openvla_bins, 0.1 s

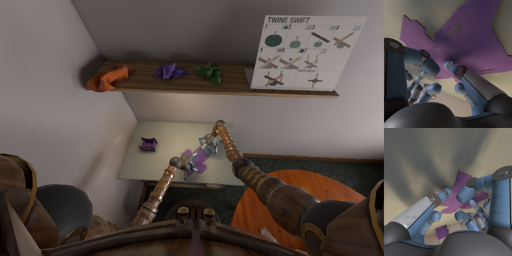R 115 197 1128, -36 78 51, -64 20 -75, 16, tips 0 -1 179, 35 0 132, 0 34 132, -35 0 132. L 1 283 1067, 37 22 90, -63 77 8, 14, tips 0 -1 178, 34 0 132, 0 -34 132, -34 0 132. Base. Camera 1850, 0 -58 -81

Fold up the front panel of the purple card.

127 126 124 128 128 128 19 128 128 128 128 128 128 128 128 128 128 128 128 128 128 128 128 128 128 40 128 128 128 128 128 128 128 128 128 128 128 128 128 128 128
